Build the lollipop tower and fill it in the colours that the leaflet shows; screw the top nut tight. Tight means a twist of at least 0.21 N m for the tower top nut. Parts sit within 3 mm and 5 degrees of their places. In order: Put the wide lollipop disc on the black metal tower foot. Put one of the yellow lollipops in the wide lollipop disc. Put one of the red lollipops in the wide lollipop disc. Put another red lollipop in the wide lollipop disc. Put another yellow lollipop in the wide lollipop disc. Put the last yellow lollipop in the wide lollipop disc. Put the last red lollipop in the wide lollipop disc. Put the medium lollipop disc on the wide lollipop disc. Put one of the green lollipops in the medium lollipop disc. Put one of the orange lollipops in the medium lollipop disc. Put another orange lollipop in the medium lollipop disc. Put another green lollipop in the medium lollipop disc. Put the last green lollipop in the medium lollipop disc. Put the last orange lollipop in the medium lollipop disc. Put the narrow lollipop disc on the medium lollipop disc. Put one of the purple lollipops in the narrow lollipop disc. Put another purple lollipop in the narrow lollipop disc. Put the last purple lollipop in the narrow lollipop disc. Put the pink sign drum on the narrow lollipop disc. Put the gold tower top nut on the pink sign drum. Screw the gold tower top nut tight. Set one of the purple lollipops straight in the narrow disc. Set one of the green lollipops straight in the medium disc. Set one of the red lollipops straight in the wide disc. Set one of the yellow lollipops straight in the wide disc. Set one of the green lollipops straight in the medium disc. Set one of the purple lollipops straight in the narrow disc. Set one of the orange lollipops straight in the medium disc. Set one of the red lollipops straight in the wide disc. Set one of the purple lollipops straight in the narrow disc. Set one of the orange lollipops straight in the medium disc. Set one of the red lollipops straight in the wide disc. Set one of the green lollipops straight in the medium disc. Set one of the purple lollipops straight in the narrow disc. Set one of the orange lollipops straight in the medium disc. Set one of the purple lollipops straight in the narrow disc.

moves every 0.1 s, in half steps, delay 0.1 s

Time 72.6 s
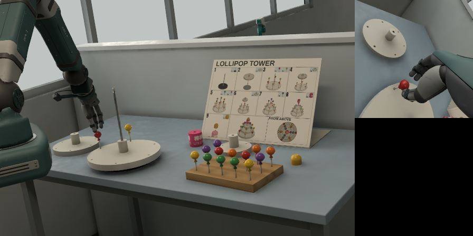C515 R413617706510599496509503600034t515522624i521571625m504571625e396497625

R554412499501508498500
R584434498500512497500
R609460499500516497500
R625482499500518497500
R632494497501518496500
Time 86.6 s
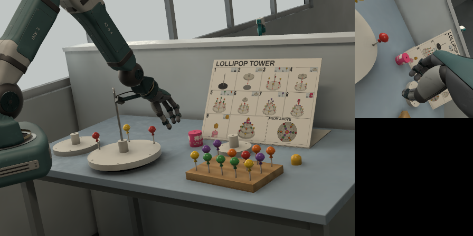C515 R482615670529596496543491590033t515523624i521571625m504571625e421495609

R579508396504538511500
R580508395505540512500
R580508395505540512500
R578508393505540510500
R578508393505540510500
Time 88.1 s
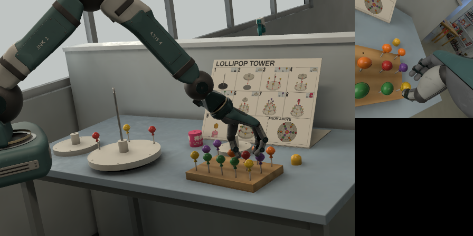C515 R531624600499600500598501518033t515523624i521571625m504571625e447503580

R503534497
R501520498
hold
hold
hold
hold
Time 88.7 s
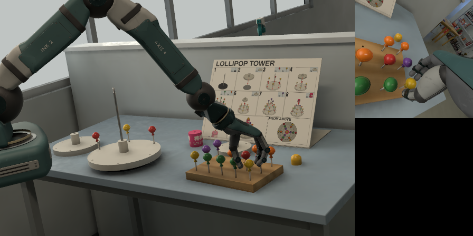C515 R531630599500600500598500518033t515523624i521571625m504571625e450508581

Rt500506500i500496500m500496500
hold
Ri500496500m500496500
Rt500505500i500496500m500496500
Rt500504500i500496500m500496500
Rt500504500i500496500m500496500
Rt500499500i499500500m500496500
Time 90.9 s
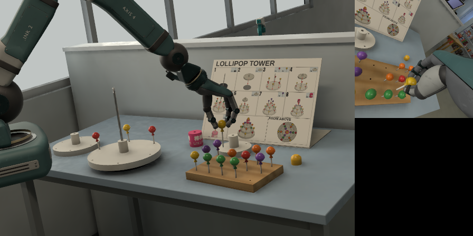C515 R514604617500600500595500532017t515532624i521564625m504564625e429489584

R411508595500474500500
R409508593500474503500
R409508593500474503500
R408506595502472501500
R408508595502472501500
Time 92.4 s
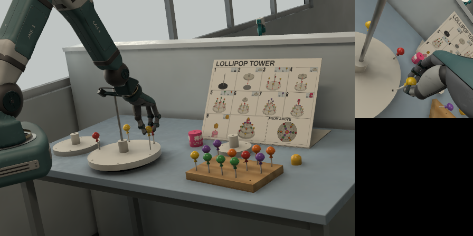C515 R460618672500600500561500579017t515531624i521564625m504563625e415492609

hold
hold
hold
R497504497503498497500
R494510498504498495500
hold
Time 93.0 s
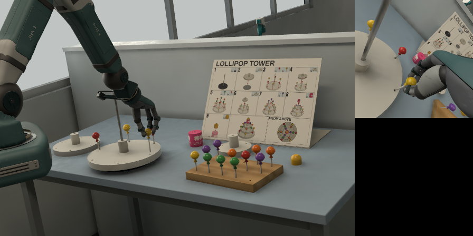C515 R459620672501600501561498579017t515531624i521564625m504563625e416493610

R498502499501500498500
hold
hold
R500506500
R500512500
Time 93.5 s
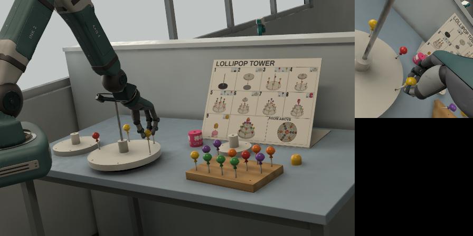C515 R459621672502600502560497580017t515531624i521564625m504563625e416493611

R500514500
R500514500
R502514501
R503512500
R501508498
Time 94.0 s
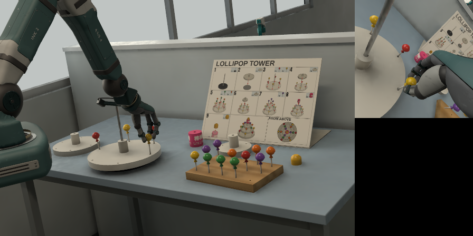C515 R459625672502600502560497580017t515531624i521564625m504563625e418495613

R503504500
R503502500
hold
R500502500
R500504500
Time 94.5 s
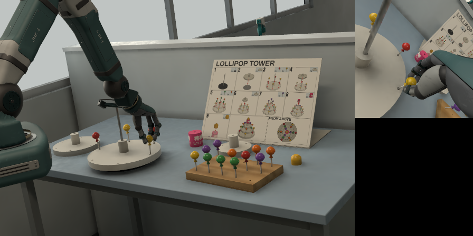C515 R459626672502600502561497580017t515531624i521564625m504563625e418496613

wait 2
Rt500505499i499496499m501499500
Rt500502500i500499500m500499500
Rt500499500i500501500m500501500
Rt500497500i500503500m499503500
Rt500495500i500505500m500505500
Rt500491500i500508500m500508500
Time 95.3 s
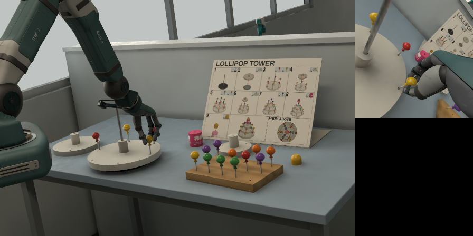C515 R459626672502600502561497580020t515530625i521565625m504565625e419496614

Rt500494500i500505500m500505500
Ri500502500m500503500
hold
hold
R500496500
R500482500
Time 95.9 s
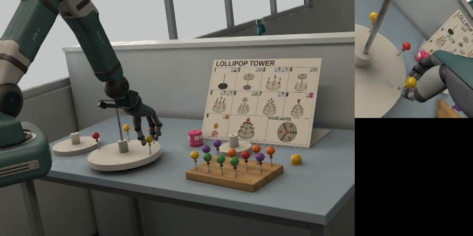C515 R459626672502600502561497580033t515523625i521571625m504571625e419496614

R501468498
R505462491500502500500
R514464483502506501500
R529480467503514503500
R546496447506522502500
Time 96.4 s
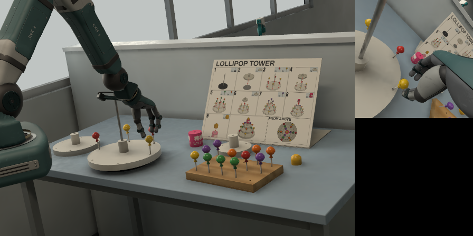C515 R461618671502600502562497578033t515523625i521571625m504571625e416492609

R564504428507528501500
R576506415507534501500
R580508407509536502500
R582508404508536499500
R580508407508536499500
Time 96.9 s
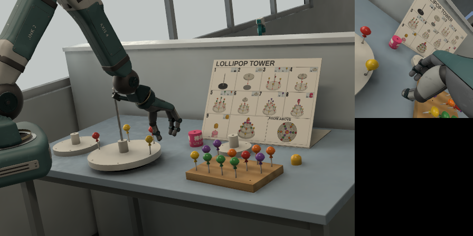C515 R477619652502600509581493558033t515523625i521571625m504571625e423491601

R573508412508534499500
R561506426506526500500
R545510444503520500500
R529522467
R514536483501504498500
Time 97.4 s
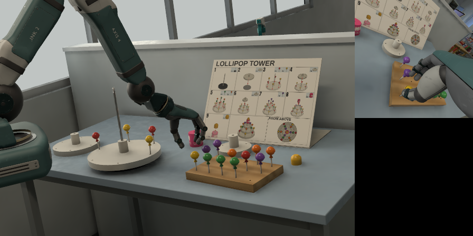C515 R493621633505599515594490534033t515523625i521571625m504571625e431493594

R505540494
R501534496
R500520497500500500500
hold
hold
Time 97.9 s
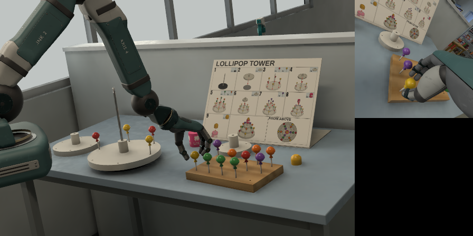C515 R495629631506599515594490532033t515523625i521571625m504571625e437499596

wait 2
Rt500507500i500495500m501495500
hold
Ri500495500m500495500
Rt500505500i500494500m500495500
Rt500505500i500495500m500495500
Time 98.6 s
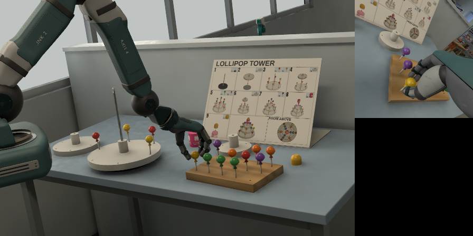C515 R495629631506599515594490532023t515529625i521566626m504567625e437499596

Rt500501500i500499500m500495500
Rt500500499m500498500
Rt500506498i500495498m500499499
Rt501511497i499492498m500499499
Rt500509498i500494499
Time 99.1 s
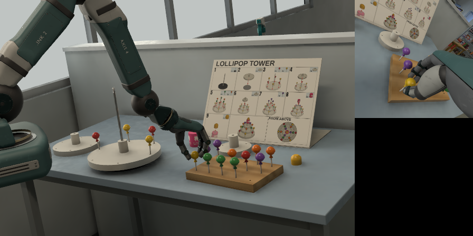C515 R495629631506599515594490532019t515529625i521564626m504563626e437499596

R500498500
R500482500t501507499
R500466500
R492456503500498500500
R478458510500496500500
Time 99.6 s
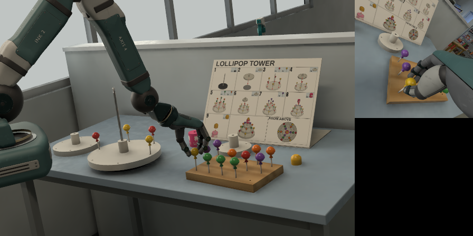C515 R495626631506599515594490532018t515530625i522564626m504563625e435496594

R456470523500490500500
R432484536500484500500
R410492549500480500500
R395492558500476500500
R390490561500472500500t501508498i499494498m500498499
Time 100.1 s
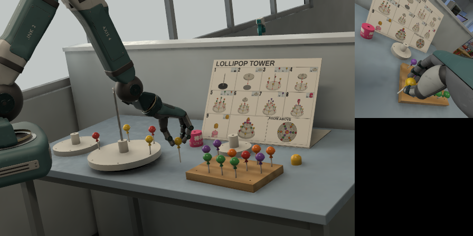C515 R481619638505599515590489542018t515530625i522564626m504563625e425490595

R387490561500470500500t501509497
R386490563500470503500i499493498
R384490564500468503500
R384490564502468501500
R384490564502466501500
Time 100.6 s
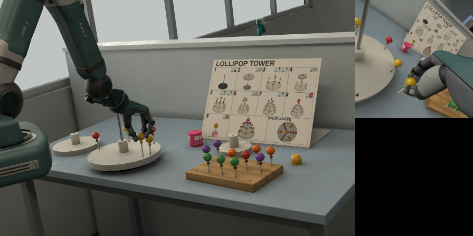C515 R452616653500599515575490565018t515531624i521564626m504563625e412485600

R384490564502466501500
R383492563502466501500
R388492560500468503500
R401492554500472503500
R422502541502478501500
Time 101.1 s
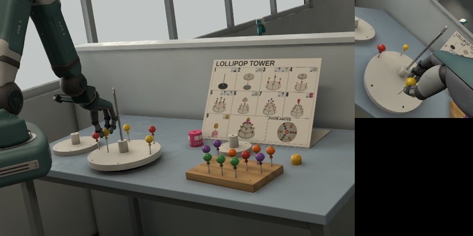C515 R423614669496599515553490584018t515531624i521564626m504563625e400484605

R447514528502486501500
R470524516
R486530507
R493520502500498500500
hold
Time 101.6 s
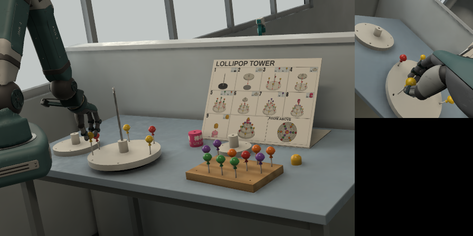C515 R412618676493599515543490590018t515531624i521564626m504563625e397487611

hold
R500500500
R500502500502500501500
R496506499506498500500
R491510498508498497500
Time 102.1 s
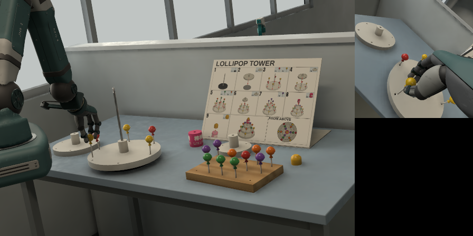C515 R411619676494599515543489590018t515531624i521564626m504563625e397488612

R494508498505498497500
hold
hold
R500500500
hold
R500504500
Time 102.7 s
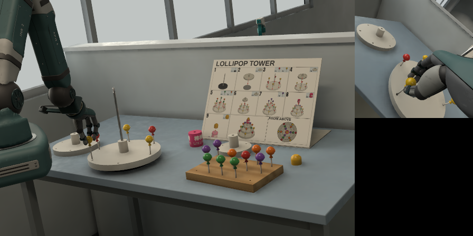C515 R410621676495598518541485590018t515531624i521564626m504563625e397489615

R500508500
R500512500
R500514500
R498514499500500500500
R498512499
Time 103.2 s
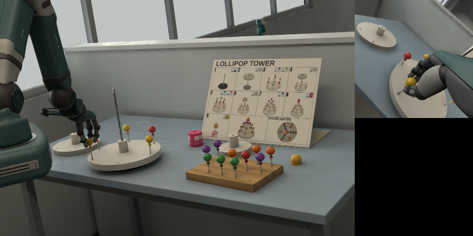C515 R410623676495598518541485590018t515531624i521564626m504563625e398491617

R500508497
R500506497
R500504497
hold
hold
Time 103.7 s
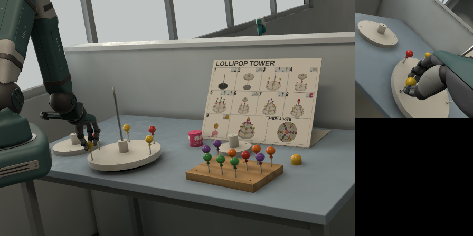C515 R410625675495598518541485590018t515531624i521564626m504563625e399492619

R500502500
hold
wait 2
Rt501504499i500496499
Rt500501500i500499500m500499500
Rt500498500i500502500m500502500
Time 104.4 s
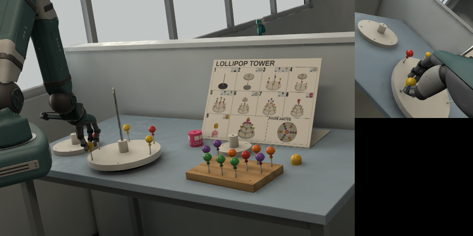C515 R410626675495598518541485590018t515530624i521564626m504563625e399493619

Rt500496500i500505500m500505500
Rt500493500i500508500m500509500
Rt500493500m500507500
Rt500496500i500503500m500503500
hold
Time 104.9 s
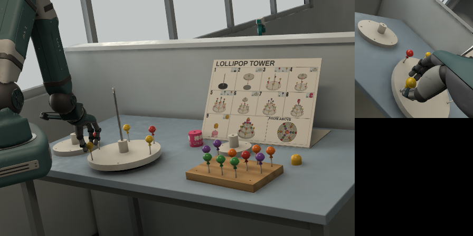C515 R410626675495598518541485590033t515523625i522571626m504571625e399493619

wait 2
R501490498
R500472497
R504462495500502500500
R516460493500504500500
R538472483498510499500
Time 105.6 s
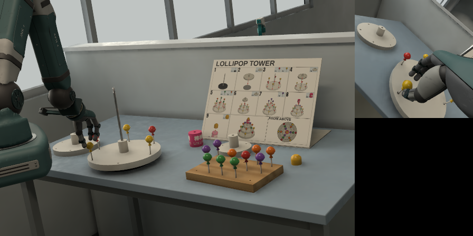C515 R410621675495598519541485590033t515523624i522571626m504571625e397489615

R566488469496516499500
R591500459496524499500
R608504451496528499500
R618504446494530498500
R623504442493530499500
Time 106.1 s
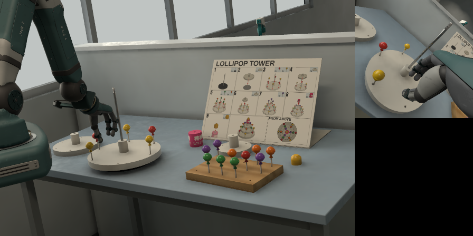C515 R429617666498599516556487582033t515523624i522571626m504571625e404486607

R625504441493530499500
R625504441494530498500
R625504441494530500500
R626504439494528500500
R626504439493526499500
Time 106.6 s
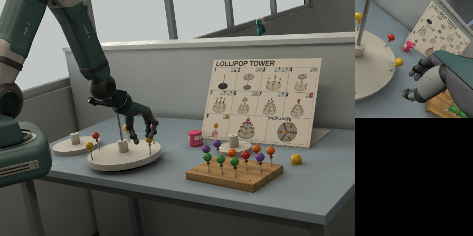C515 R460618652502599511576492564033t515523624i522571626m504571625e416487601

R626504439494524500500
R624504438494524500500
R626504437494522500500
R624504438494520500500
R623504440494518500500
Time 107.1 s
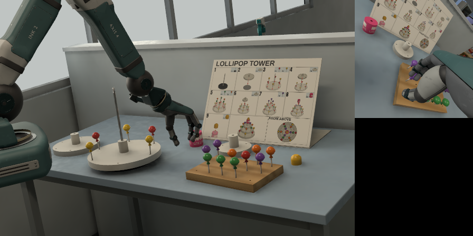C515 R492620636502600505589496546033t515523624i522571626m504571625e429492595

R623504440494518500500
R620504440496516502500
R607502447496514502500
R589502455497510500500
R561512468498506499500
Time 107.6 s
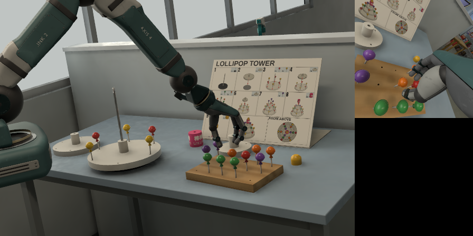C515 R522621622499600501595500532033t515523624i522571626m504571625e442501589

R534528482
R515538492
R504540495500500500500
R500530497
hold
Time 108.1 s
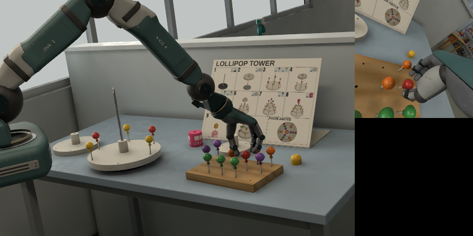C515 R531628617499600500596501529033t515523624i522571626m504571625e449509588

hold
R500500500
hold
Rt501506500i500493499m500496500
hold
Rt500506500m500496500
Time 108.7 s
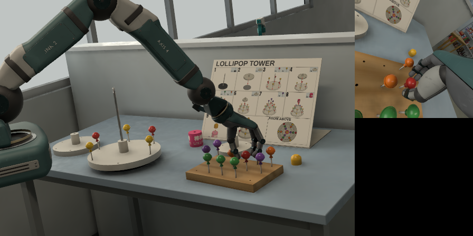C515 R531630617500600500596500529029t515525624i522568625m504569625e450510589

Rt500505500i500496500m500496500
Rt500504500i500496500m500496500
Rt500504500m500496500
Rt500499500i499501500m500495500
Rm500495500
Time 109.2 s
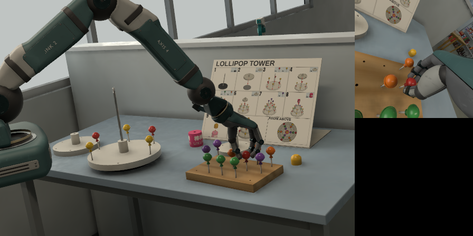C515 R531629617500600500596500529019t515529625i522563625m504564625e450510589

Rt500505499i499497500m500500499
Rt501510498i500495499m500501499
R500490500t500508498i500496499
R500474500
R497448500i500496499m500498500
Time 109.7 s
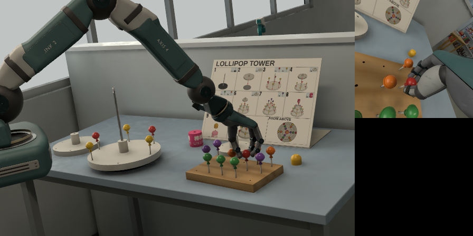C515 R531628617500600500596500529018t515531624i521564626m504564625e450510589

R490422502t501506499i500495499
R477410509500496500500
R457416519500494500500m501497499
R433438529500490500500t501508498i500495499
R408464540500486500500
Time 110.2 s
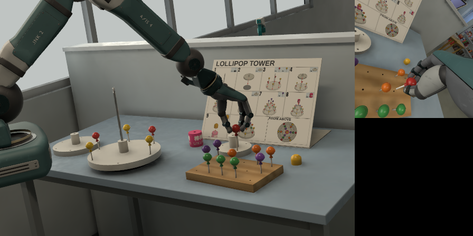C515 R522607621500600500594500533017t515531625i521563626m504563625e435494587

R393488548500484500500t501509498i499494498m500497499
R388502551500482503500
R383510553500480503500t501508498
R382514554499478502500
R382514554500476500500
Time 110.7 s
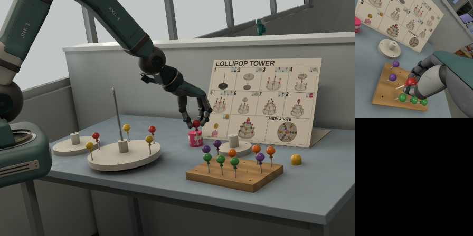C515 R495606632500600500588500547017t515531625i521563625m504563625e423487589

R382514554502476501500
R379514555500474503500
R379512555500472503500
R381512556502470501500
R380512557502470501500
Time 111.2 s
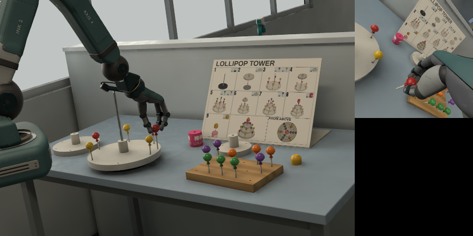C515 R465610646501600500574500567017t515531625i521563625m504563625e412483592

R382514554500470503500
R388514551500470503500
R404514544502474501500
R429520534502480501500
R454528523502488501500
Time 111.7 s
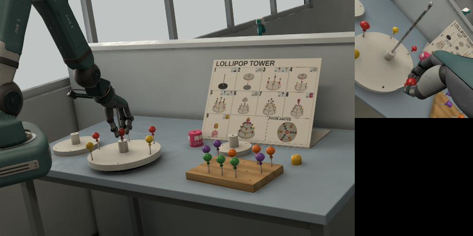C515 R438613658501600500555500584017t515531625i521563625m504563625e404482598

R475534513
R490528505
R497514503
hold
hold
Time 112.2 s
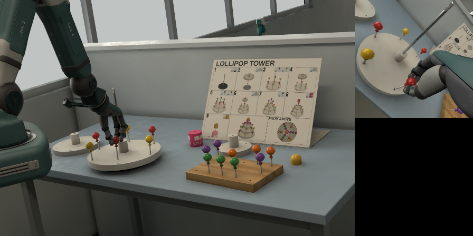C515 R434619660500600500552500585017t515531625i521563625m504563625e405485605

hold
hold
R497502500498494499500
R494506500497490495500
R496508502497490495500
R497506500498492496500
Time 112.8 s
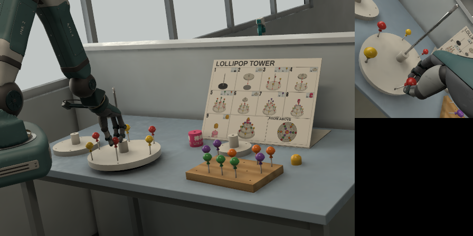C515 R434620660502600499548500588017t515531625i521563625m504563625e405486605

hold
hold
hold
R500506500
R498512499500498500500
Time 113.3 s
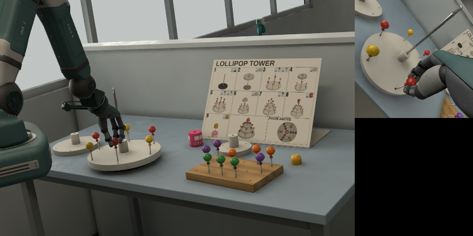C515 R433621660504600498546500589017t515531625i521563625m504563625e405486606

R499514502
R500514500
R500514500500500500500
R501512498
R501508498
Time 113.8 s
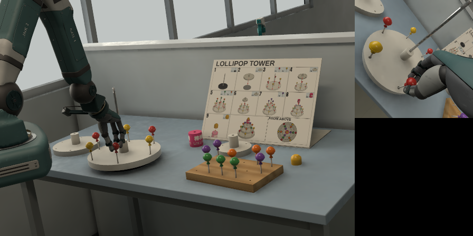C515 R433625660504600498545500589017t515531625i521563625m504563625e407488609

R503504497
hold
R501502498
hold
R500502500
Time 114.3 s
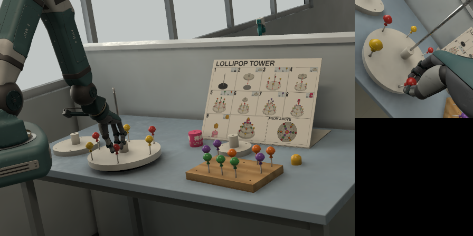C515 R433626660504600498545500589017t515531625i521563625m504563625e408489610

hold
hold
R501502498498496496500
R501502498498490493500
hold
